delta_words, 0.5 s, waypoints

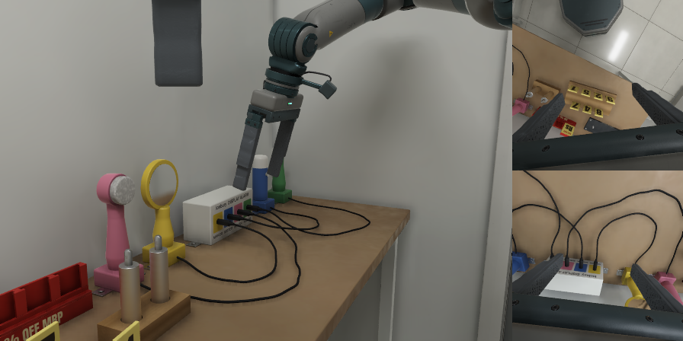R 5 174 868, -24 96 12, -47 0 -88, 128. L -50 -10 322, 0 100 0, 12 0 -99, 128. Base. Camera 325, 0 19 98, 100 0 0

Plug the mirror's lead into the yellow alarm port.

R right 6 up 3 near 2 tipaway 0 L right 0 B500500500
